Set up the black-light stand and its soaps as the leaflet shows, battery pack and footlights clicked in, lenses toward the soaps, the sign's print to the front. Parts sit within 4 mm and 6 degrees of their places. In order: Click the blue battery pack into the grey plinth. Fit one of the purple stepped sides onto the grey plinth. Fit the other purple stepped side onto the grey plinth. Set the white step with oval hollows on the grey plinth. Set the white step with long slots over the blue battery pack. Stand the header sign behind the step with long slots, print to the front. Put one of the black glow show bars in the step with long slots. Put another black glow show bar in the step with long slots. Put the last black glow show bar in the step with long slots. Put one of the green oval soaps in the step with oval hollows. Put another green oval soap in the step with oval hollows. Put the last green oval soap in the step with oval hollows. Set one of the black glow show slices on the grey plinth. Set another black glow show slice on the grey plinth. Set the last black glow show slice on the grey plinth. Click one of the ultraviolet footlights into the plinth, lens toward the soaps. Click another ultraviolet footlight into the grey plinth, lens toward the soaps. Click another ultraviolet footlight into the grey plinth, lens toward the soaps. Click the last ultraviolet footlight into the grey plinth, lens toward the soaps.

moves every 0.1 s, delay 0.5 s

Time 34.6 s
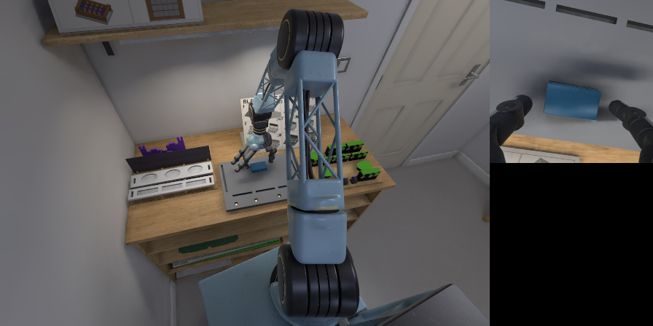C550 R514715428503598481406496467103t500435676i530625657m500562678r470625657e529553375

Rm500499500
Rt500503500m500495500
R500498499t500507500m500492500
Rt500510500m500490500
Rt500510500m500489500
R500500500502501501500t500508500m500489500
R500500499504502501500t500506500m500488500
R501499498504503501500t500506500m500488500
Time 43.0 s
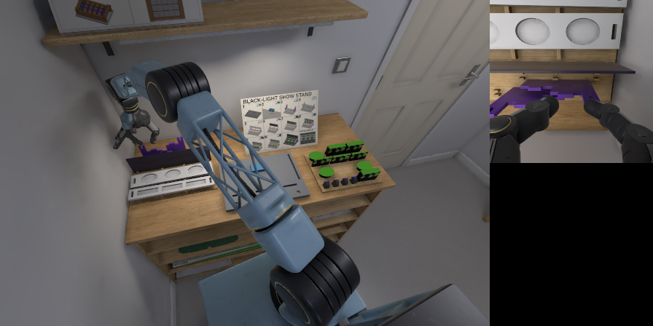C550 R378686439499600499402499482033t500471676i530620661m500527678r470622659e457575362

Ri500520483r500515488
Rt500496500i500491505m500504500r500486509
R491503497i500490505r500483509
R492503497m500503500r500484508
Ri500499500r500491504
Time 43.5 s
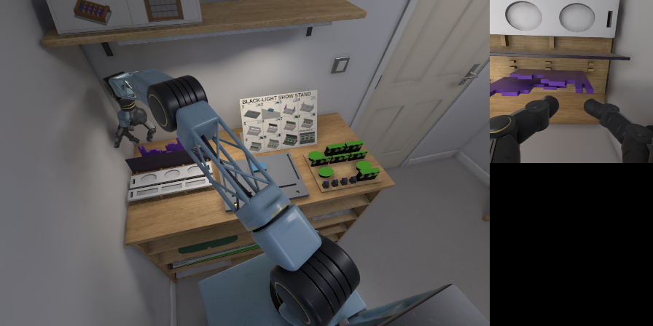C550 R373686443497600500402497479033t500471676i530610668m500527678r470612667e453585365

R503499501i500501499
R504499502i500501500r500498501
R503500502500501499500
hold
R500500499i500501499
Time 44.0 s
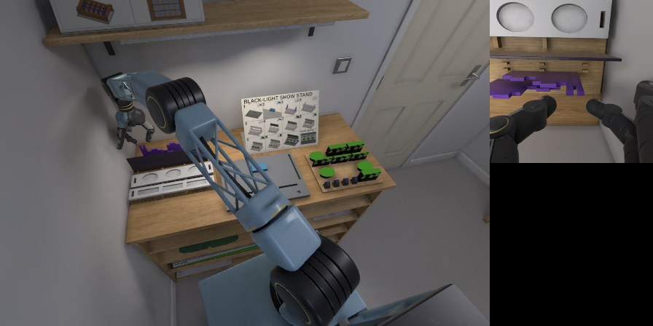C550 R372687442497600500402497481040t500468676i530593679m500530678r470595675e454586365

hold
hold
R500500500
hold
Ri500507495r500495501
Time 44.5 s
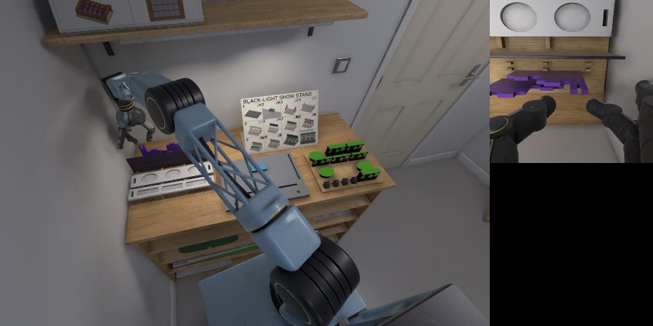C550 R372687442499600500402499482040t500467676i530593679m500530678r470593677e453586364

R499500499i500494502r500481506
Ri500484506r500477507
Ri500479507r500477505
Rr500484502
Ri500491502r500489501
Ri500492501r500490500
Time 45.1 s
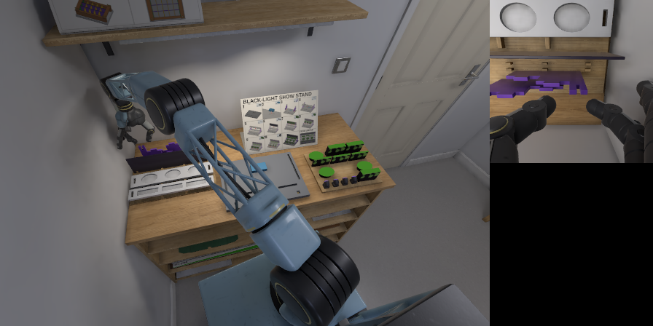C550 R372687442499600500402499482040t500467676i530595677m500530678r470590678e452586364

Ri500492500r500491499
Ri500493500r500493499
Ri500493500r500494498
Ri500492499r500494498
Ri500493499r500494498
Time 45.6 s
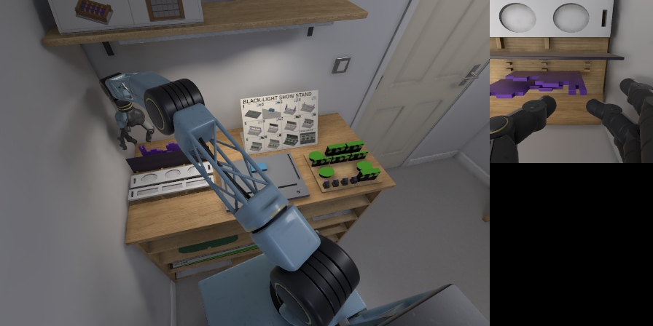C550 R372687442499600500402499482040t500467676i530573684m500530678r470562684e452586364

Ri500493499r500493498
R501499500i500493499r500493497
Ri500500497r500494497
Ri500493498
Ri500492498
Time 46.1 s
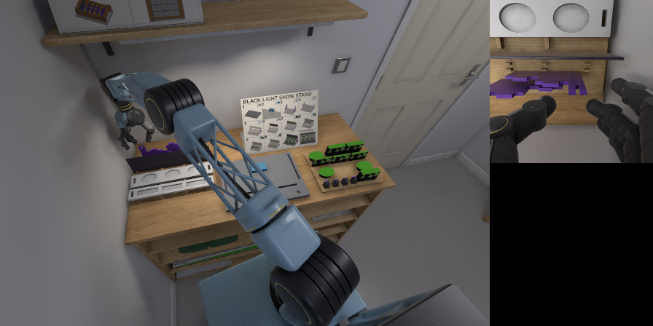C550 R372687442499600500402499482040t500467676i530560684m500530678r470549681e452586364

Ri500489498
Ri500491498
Ri500494498
hold
R500500500
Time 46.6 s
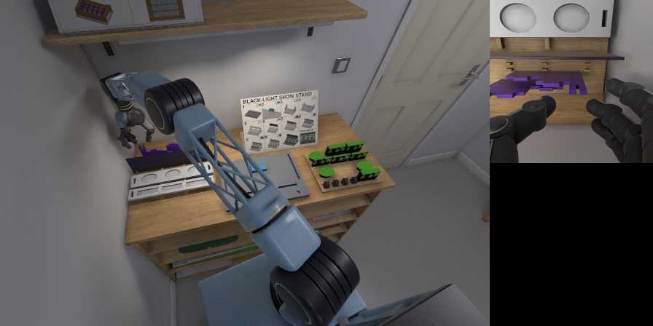C550 R372687442499600500402499482040t500467676i530552681m500530678r470541678e452586364

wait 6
R497508497500497501500
R493516493500495502500
R494522494500497502500
R498521498
R501513501
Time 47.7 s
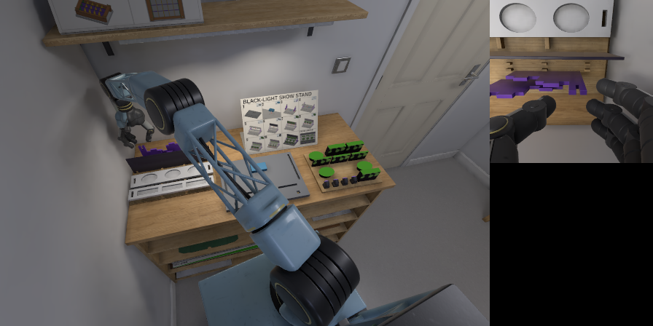C550 R372687442499600500402499482040t500467676i530541678m500530678r470540678e452586364

R501504501
hold
R500499499
hold
hold
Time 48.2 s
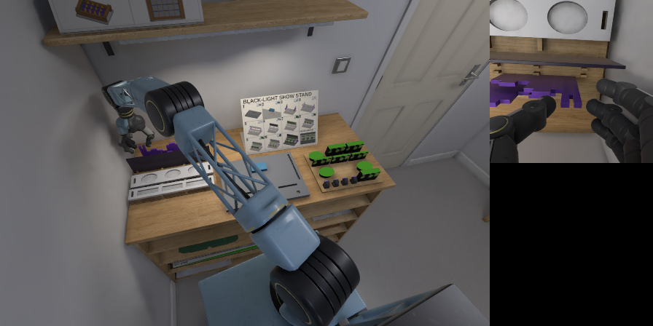C550 R370695440497600500403497478040t500467676i530541678m500530678r470540678e451589365

Rt500512500m500488500
hold
hold
Rt500507499m500492499
Rt500510497m500488497
Rt500514496m500484496
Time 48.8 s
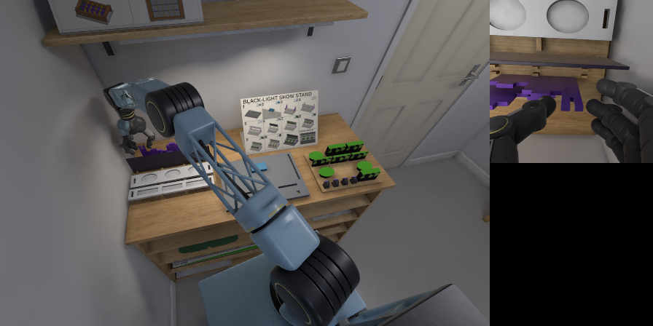C550 R370696440496600500403496478040t500467676i530541678m500530678r470540678e451589365

Rt500517494m500481494
Rt500519493m500480493
Rt500520492
Rt500521491
hold
hold
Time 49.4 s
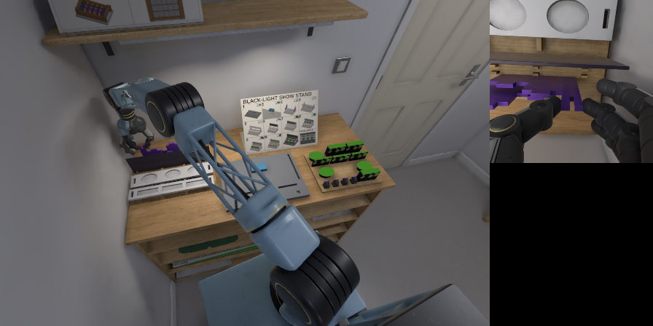C550 R370696440496600500403496478024t500476677i530541678m500523680r470540678e451589365

R500485500
R504471501
R516462502
R530466504
R542477506
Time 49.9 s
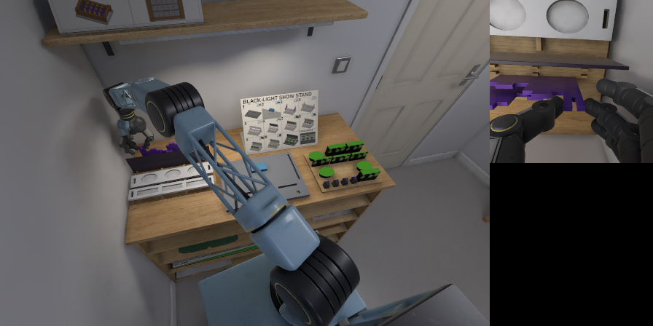C550 R370696440496600500403496478023t500479676i530541678m500525680r470540678e452589365

R549490506
R552497507
R553498508e527475502
R553498510e526479502
R552498511e527482504
